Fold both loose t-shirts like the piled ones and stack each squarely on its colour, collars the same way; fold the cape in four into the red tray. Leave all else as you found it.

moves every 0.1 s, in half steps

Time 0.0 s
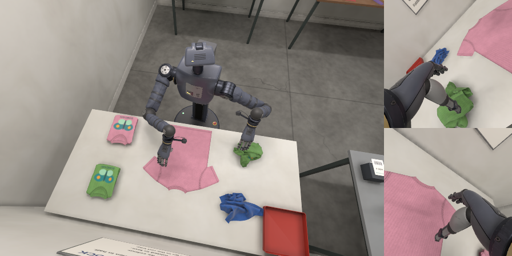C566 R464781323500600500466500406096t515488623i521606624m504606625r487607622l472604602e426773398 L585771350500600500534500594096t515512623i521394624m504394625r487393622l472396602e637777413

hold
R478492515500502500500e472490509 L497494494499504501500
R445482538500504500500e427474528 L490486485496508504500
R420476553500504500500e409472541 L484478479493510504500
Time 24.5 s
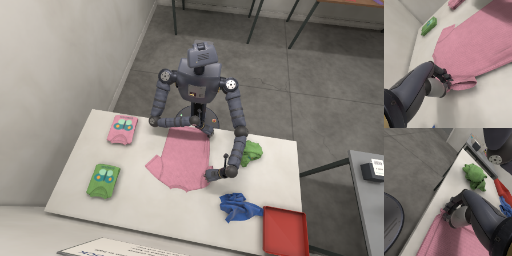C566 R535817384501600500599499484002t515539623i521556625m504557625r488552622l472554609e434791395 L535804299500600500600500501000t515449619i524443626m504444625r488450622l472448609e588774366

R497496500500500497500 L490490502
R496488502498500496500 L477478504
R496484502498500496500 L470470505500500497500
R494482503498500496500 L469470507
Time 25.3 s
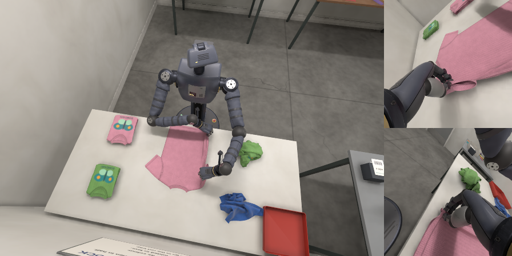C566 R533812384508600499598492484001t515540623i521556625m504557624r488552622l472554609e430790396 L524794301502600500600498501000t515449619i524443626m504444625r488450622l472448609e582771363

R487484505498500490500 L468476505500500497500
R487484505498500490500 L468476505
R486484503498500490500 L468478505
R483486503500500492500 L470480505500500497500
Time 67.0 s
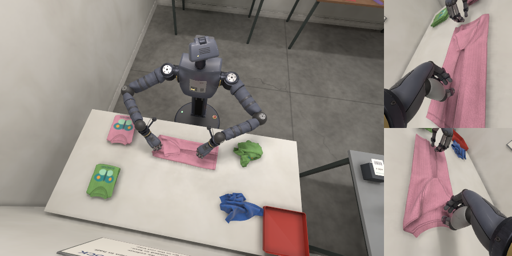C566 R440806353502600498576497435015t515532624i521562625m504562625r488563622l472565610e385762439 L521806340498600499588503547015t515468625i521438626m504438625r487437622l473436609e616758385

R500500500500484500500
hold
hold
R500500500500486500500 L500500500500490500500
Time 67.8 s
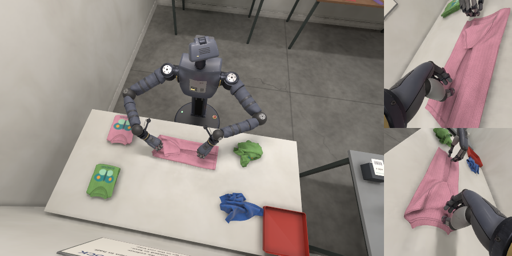C566 R440807353503600499593497462015t515532624i521562625m504562625r488563622l472565610e388764434 L521806340498600498577503564015t515468625i521438626m504438625r487437622l473436609e616759385

R500500500500464500500 L500502503500476500500
R500502500501464501500 L499502501500478500500
R500502500501464501500e517496470 L500500500500478500500e491498495
R500502500500464500500 L500500500500476500500
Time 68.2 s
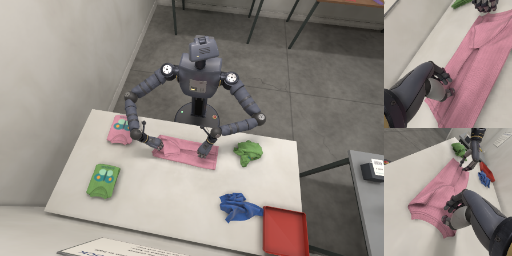C566 R440807353503600500599497489015t515532624i521562625m504562625r488563622l472565610e392764427 L521807340498600498565503576015t515468625i521438626m504438625r487437622l473436609e615759384

R500502500500464500500 L500502500500476500500
R500502500500464500500 L499504501500478500500
R500502500500464500500 L500502500500478500500
R500502500500462500500 L500502500500478500500
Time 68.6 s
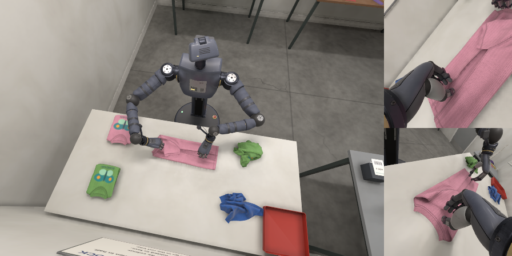C566 R440807354503600500599497516015t515532624i521562625m504562625r488563622l472565610e396764421 L521807340498600498551503586015t515468625i521438626m504438625r487437622l473436609e613760383

R500504500500462500500 L500504500501476499500
R500504500501464501500 L500504500500476497500
R500504500500464503500 L500504500499478499500
R500504500499464501500 L501504501500478500500
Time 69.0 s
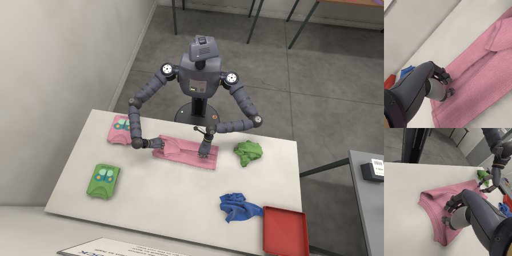C566 R440808353503600501590497543015t515532624i521562625m504562625r488563622l472565610e402764415 L521808340499600497535503594015t515468625i521438626m504438625r487437622l473436609e610762382

R500504500500464500500e525490474 L500504503500478500500
R500506500500464500500 L499506501500476500500
R501506499500464500500 L500506500500476500500
R500506500501464501500 L500506500500478500500e479502491
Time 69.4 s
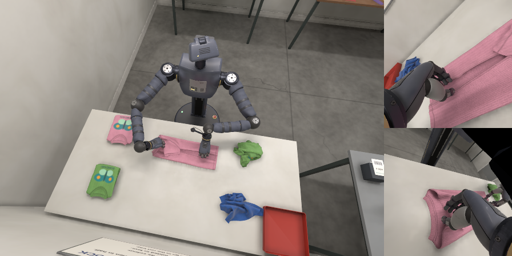C566 R440809353503600501575497566015t515532624i521562625m504562625r488563622l472565610e407763409 L521809341499600497518503598015t515468625i521438626m504438625r487437622l473436609e606764380

R501508501501466501500e523488478 L500508500500480500500
R501520501500478500500e512488487 L500520500500486500500
R500532500e506498497 L500534500
R499532499 L500534500
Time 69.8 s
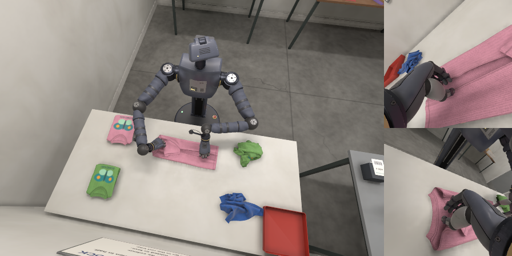C566 R440814354502600502563497577015t515532624i521562625m504562625r488563622l472565610e411761406 L521814340500600498507502600015t515468625i521438626m504438625r487437622l473436609e603766379

R500524500 L500522500
R501516501 L501514501
R500510500 L501510501
hold
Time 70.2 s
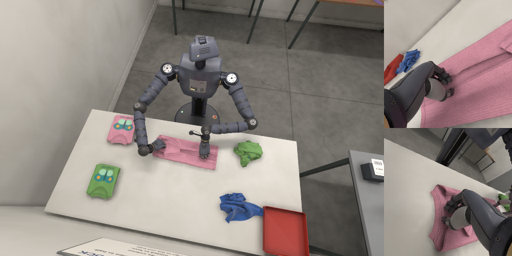C566 R440817354502600502564497577015t515532624i521562625m504562625r488563621l472565610e412763406 L521817341499600497508503600015t515468625i521438626m504438625r487437622l473436609e603767380

L500506500
Lt500501500
L500506500
R500502500
R502502510500506500500 L500506494500506500500t500501500
R505504518500510500500 L500504492500510500500
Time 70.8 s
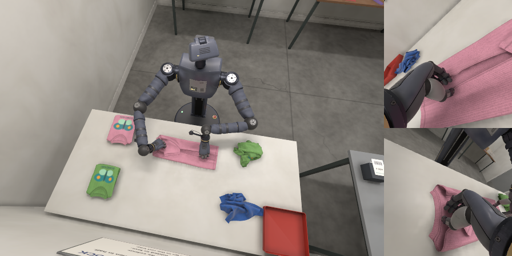C566 R441817354502600502565497576015t515532624i521562625m504562625r488563621l472565610e410763407 L521817340499600497509503600016t515469624i521438626m504438625r487437622l473436609e604767380

R505504524501512501500m500501500 L500504489500512500500
R506502525501514501500t501500501 L500504486499514499500
R508502529500516500500 L501504484500516500500
R511502532500518500500 L498504484500518500500
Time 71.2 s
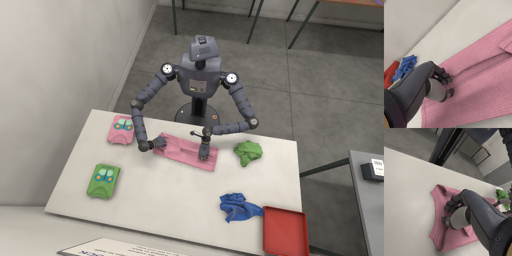C566 R442817360502600501572498569016t515531625i521562625m504562625r488562621l472565610e404765413 L520817338499600497519503598016t515469624i521438626m504438625r487437622l473436609e605766380

R511504535501518499500m500501501 L497504483500518500500
R514504535501518499500 L497504483500518500500
R515504536501520499500 L495504482500520500500t500499500
R518504539501522499500t501500499 L495504482500522500500
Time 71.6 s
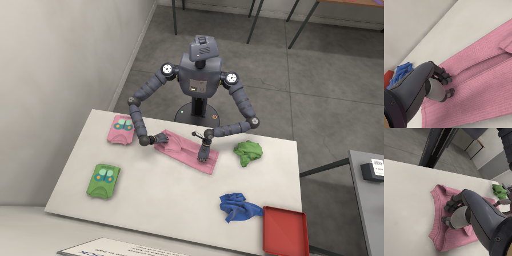C566 R445817367502600501581498559016t515531625i521562625m504562625r488563621l472565610e397766421 L519817334499600498533502595016t515469624i521438626m504438625r487437622l473436609e606765381

R520504540503522500500e470496538 L492504482500522500500
R515504528503516500500e480496527 L495504487500516500500
Rm500501500 L498504493t500499500
hold
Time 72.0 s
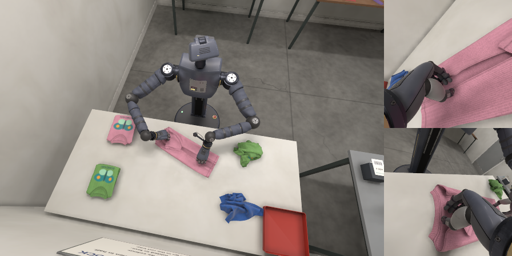C566 R448817373502600501587498549016t515531624i521562625m504562625r488562621l472565610e393766426 L518817332499600498543502590016t515469624i521438626m504438625r487437622l473436609e606764380

R500502500500500500500t500501500
hold
hold
R500500500 L500500500t501499500
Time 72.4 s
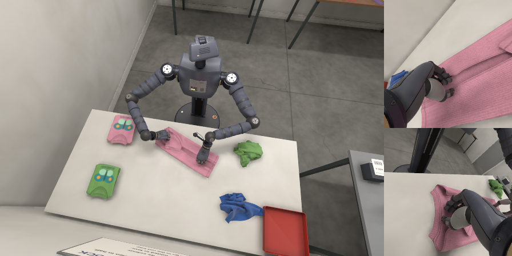C566 R448817373502600501587498549015t515532624i521562625m504562625r488562621l472565610e393766426 L518817332499600498543502590016t515469624i521438626m504438625r487437622l473436609e606764380

hold
hold
Rm500501501
hold
R509502511500508500500 L497502494500508500500
